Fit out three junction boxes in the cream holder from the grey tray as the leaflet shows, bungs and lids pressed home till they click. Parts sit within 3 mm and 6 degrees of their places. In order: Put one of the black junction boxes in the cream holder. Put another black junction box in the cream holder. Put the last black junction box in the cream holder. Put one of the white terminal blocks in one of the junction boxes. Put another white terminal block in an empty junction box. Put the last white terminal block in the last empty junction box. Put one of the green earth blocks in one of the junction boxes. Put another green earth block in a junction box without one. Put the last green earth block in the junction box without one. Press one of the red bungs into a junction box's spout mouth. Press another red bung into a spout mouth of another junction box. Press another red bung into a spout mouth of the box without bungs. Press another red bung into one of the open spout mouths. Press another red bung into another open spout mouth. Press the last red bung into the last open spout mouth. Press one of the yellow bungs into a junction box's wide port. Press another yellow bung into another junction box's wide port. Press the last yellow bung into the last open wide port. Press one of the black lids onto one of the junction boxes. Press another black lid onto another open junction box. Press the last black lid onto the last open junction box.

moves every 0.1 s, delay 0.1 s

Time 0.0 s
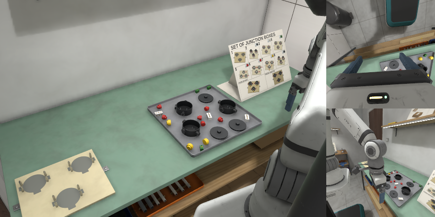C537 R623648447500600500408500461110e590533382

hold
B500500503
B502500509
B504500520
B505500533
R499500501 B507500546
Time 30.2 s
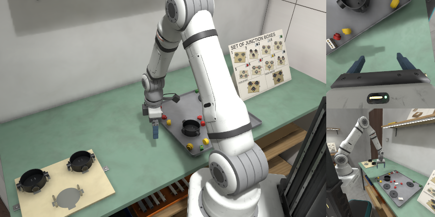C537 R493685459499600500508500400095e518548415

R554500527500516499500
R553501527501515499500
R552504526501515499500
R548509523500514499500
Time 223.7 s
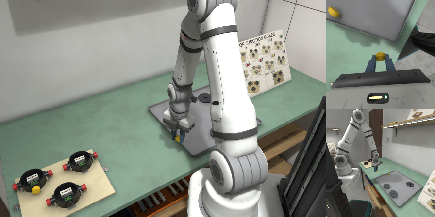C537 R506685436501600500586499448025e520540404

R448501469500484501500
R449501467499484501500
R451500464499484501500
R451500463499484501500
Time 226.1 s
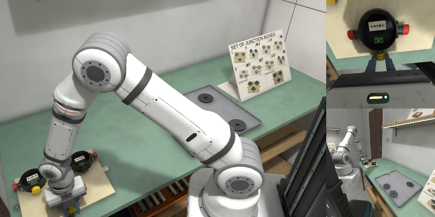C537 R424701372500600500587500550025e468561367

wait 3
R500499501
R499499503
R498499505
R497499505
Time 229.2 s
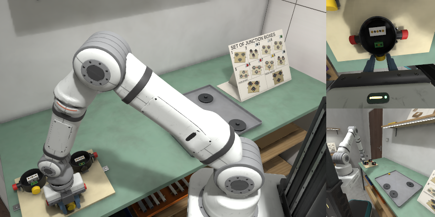C537 R422700374500600500586500550033e469561369

R505466508500506500500
R513466517500512500507
R521474529500517500500
R529484538500520500500
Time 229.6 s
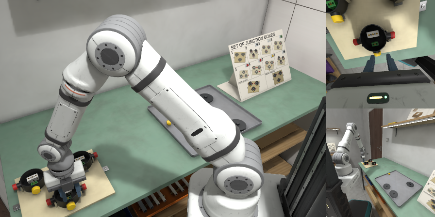C537 R426687381500600500593500537034e478551371

R532494543500521500500
R532498543500521500500
R532500543500520500500
R533500543500520499500
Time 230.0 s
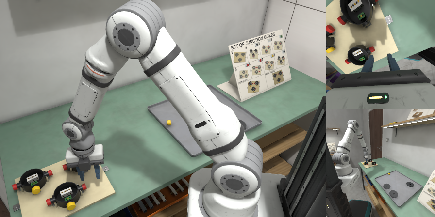C537 R439685398499600499600501509040e486548381

R533500544500521499500
R533499544501521500500
R533500544501520500500
R533500543501520500500
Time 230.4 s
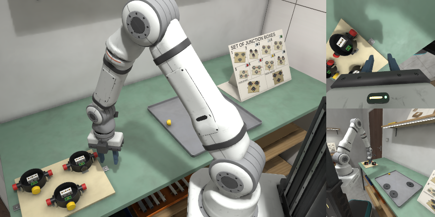C537 R452685416499600499598501480040e493546391

R532500543500521499500
R533500544500521499500
R533500544500520499500
R533500544501520500500
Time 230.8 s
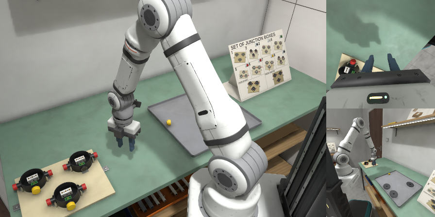C537 R465685434500600499588500452040e500547401

R532500543501521500500
R533500543501521500500
R533500544500520499500
R533499544500520499500
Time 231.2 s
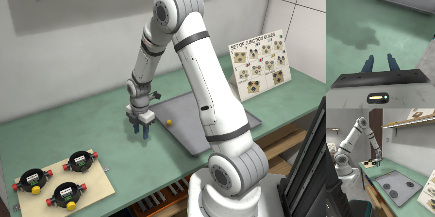C537 R479685451499600499570500429040e508549410

R532499543501521499500
R532500543501521500500
R533501543500520500500
R533502543500520500500
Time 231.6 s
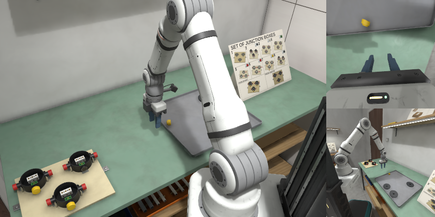C537 R491685469499600500547500412040e515552419

R532506543501521499500
R530512540501520499500
R522521530500518500500
R514525519500515500500
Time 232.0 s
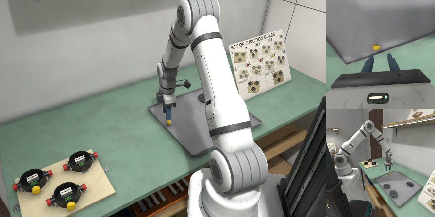C537 R503690485499600500521500402040e521559429

R506518508501509500500
hold
hold
R500500499500500500500
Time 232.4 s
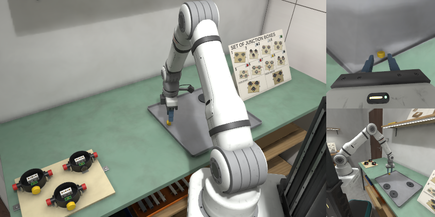C537 R504694487499600500513500401040e522562432

hold
hold
hold
R500509500
R501519500
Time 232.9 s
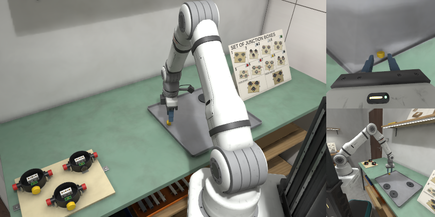C537 R504695487499600500513500401040e521563433

R501523500
R501519500
R500511500
hold
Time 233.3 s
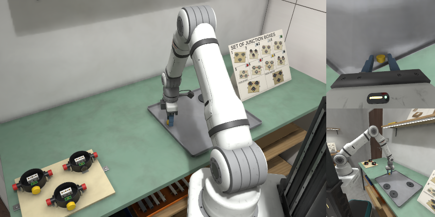C537 R505703487500600500513500401040e520568437

R500500500
R500499499500500500460
hold
R500500500
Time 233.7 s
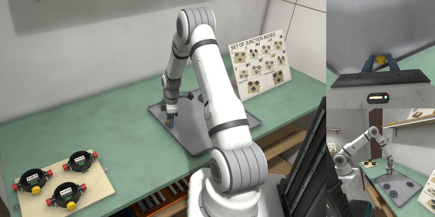C537 R505703487499600500513500401038e520568437

hold
hold
hold
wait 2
R500488500
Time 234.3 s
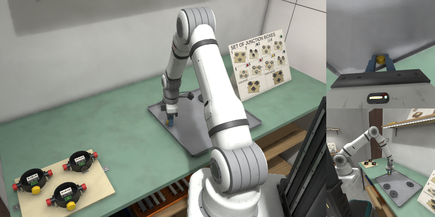C537 R505704487499600500513500401025e520568437

R499475499500501500500
R495463495500505500500
R488461488500509500500
R475468477500513500500
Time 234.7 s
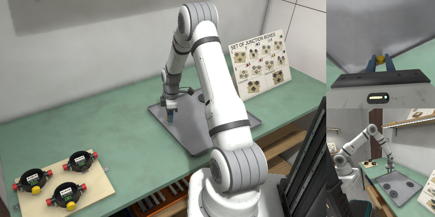C537 R504693485499600500508500400025e521560429

R464478466499515500500
R458489460499516500500
R456495459500516500500
R456499458500516500500
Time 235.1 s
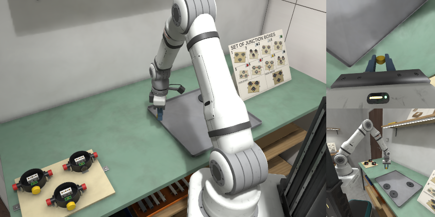C537 R489685472500600500487500401025e513553419

R456500458500516501500
R456501458499516501500
R457500458499516501500
R456500458500517500500
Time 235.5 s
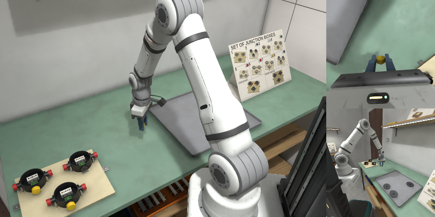C537 R472685454500600500465500406025e503551410

R456500458500517500500
R456500458499516501500
R457500458499516501500
R457500458500516501500
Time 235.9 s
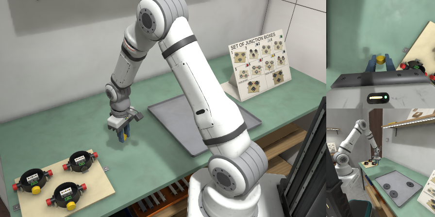C537 R454685437500600500445500417025e494551401

R456500458500517501500
R456501459499517501500
R458502460499516500500
R461508463499515500500
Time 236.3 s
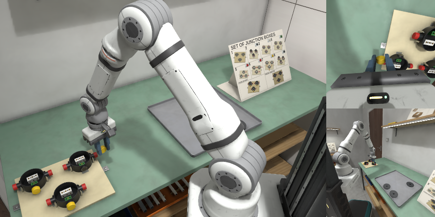C537 R437685420500600500427500432025e484553391

R467516468500514501500
R480524481500511501500
R492528493500508501500
R499527500
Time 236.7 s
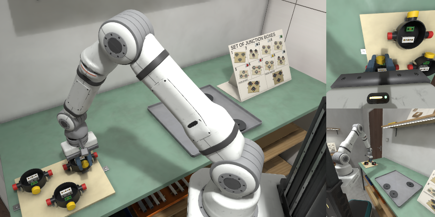C537 R426693409500600501416501446025e475559388

R501523501
R501514500
hold
hold
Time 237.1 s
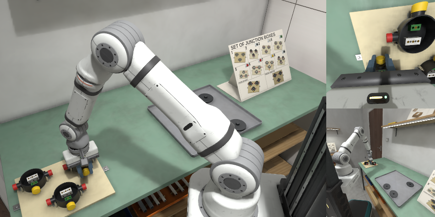C537 R426701409500600501415500448025e472563390

hold
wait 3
R499500501
R499500503
R498501504
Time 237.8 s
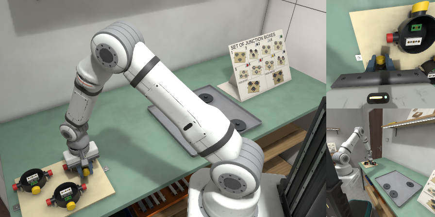C537 R426700410500600501415500448025e472564390

R498500505
R498500504
R498500504
R498500504
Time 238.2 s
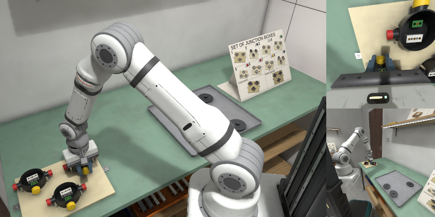C537 R425701411500600501415500448025e472564391

R497500505
R497500505
R497500504500500500500
hold
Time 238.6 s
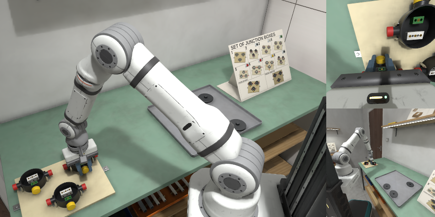C537 R424701413500600500415500447025e472565392

R499500501
R499500500
hold
hold
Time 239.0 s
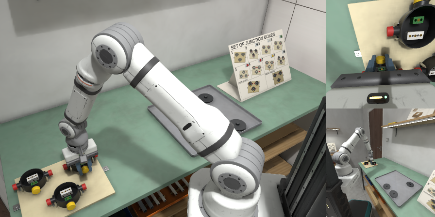C537 R424701413500600500415500447025e472565392

R499500500500500500510
R499500501500500500508
hold
R500500500
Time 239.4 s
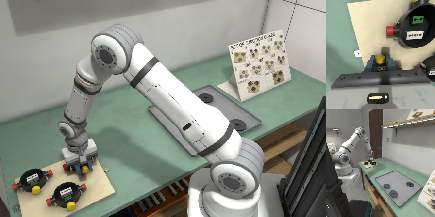C537 R424701413500600500415500448033e471565392

hold
hold
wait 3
R501489500
R502477500
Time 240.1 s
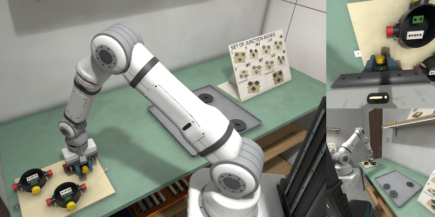C537 R424700413500600500415500448033e472564391

R509467503
R518466508500501500497
R533474515
R546484520500502500500
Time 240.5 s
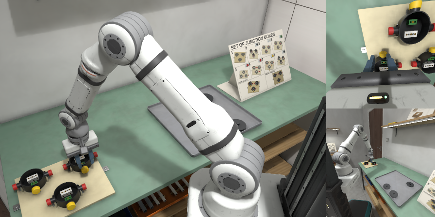C537 R429688415500600500415500448033e482554390

R553493522
R554497522500502500500
R554499523
R554500523500502499500
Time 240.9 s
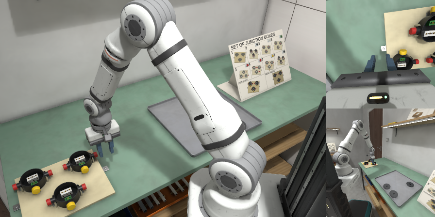C537 R450685424499600500413499450030e494548396

R554500523
R553500523500502499500
R554500523
R554500523
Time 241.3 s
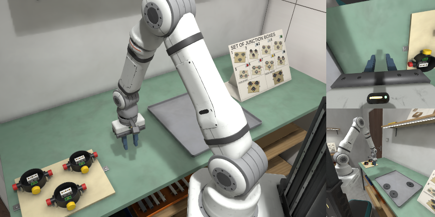C537 R471685433500600500412500452030e505545402

R555500522501501499500
R554500523501502499500
R554500523
R554500523500502500500
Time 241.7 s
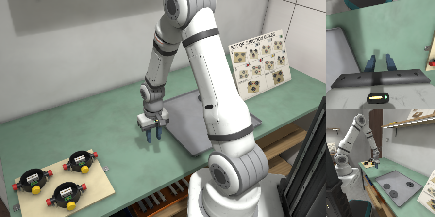C537 R493685443500600500411500454030e517543407

R554500523500502500500
R554500524
R554500524500501499500
R554500523500502499500
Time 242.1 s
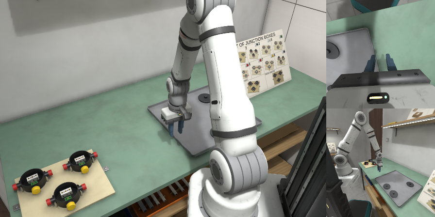C537 R515685452499600500410499455030e529544413

R555500523
R555500523501502499500
R554500524
R553502523500501499500
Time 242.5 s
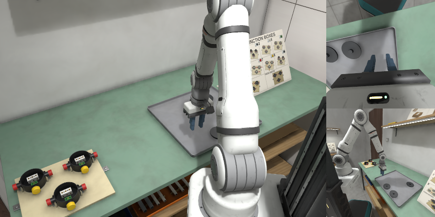C537 R537685461499600500409499458030e542545417

R551507522500501499500
R547513521500502499500
R534521515
R521525509
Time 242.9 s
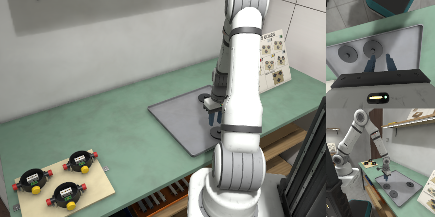C537 R556689470499600500408499460030e552551424

R508518504
R502507502
hold
R500500500
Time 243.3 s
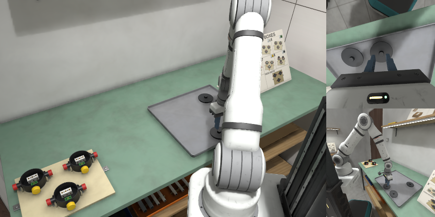C537 R560695471500600500408500460030e554555427

hold
hold
hold
R498508500
R498516500
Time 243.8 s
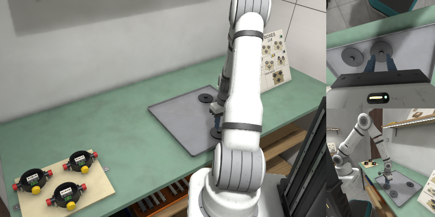C537 R560696471500600500408500460030e554555428

R498519500
R499515500
R500509500
hold
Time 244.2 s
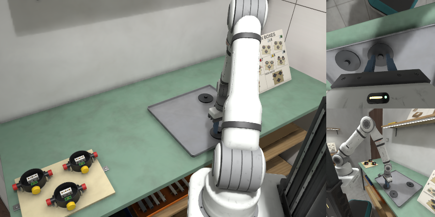C537 R559702471500600500408500460030e554559432

hold
R500500499500501500470
hold
R500500500
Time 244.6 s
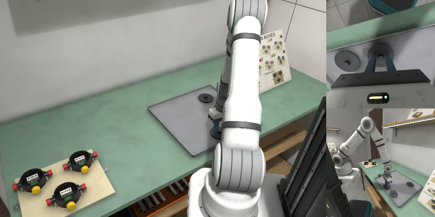C537 R559702471500600500408500461018e554559432

hold
hold
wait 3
R500488500
R499476499
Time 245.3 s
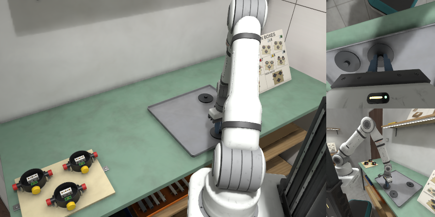C537 R559702471500600500408500461016e554559431

R492465496
R483463490500499500500
R468470483
R457481475500498500500
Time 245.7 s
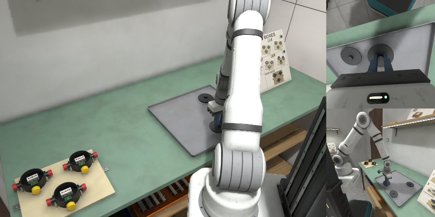C537 R555688469500600501408500460016e549548421

R450492471
R448497471
R447500471499499501500
R447500470
